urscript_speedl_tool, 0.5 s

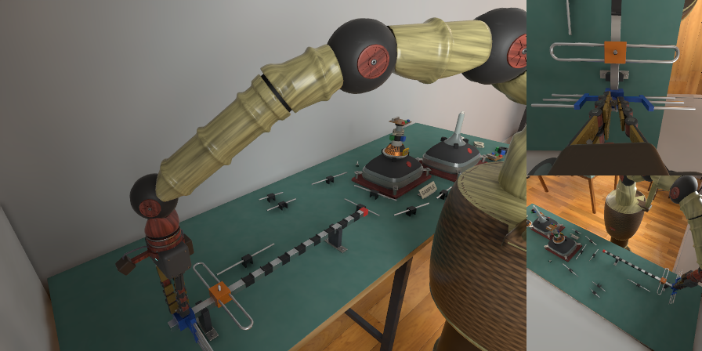R -209 560 474, 0 100 -1, 66 -1 -75, 13. Base. Camera 1432, -2 47 88, 100 5 0

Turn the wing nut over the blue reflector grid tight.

speedl(in_tool([0.001, 0.000, 0.000, 0.01, 0.01, 0.64]), a=5)
rq_move(181)
set_base([0.000, 0.000, 0.000])
